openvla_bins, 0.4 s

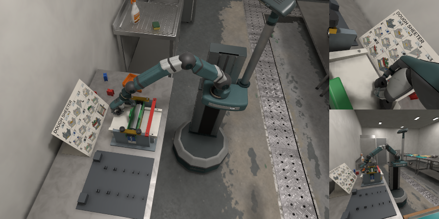R -306 21 1428, -2 58 82, -97 18 -15, 14, tips 17 25 124, 16 64 126, 6 45 63. Base. Camera 1305, 2 -59 -80

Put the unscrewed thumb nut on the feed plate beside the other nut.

127 130 132 128 128 128 0 128 128 128 128 128 128 128 128 128 128 128 128
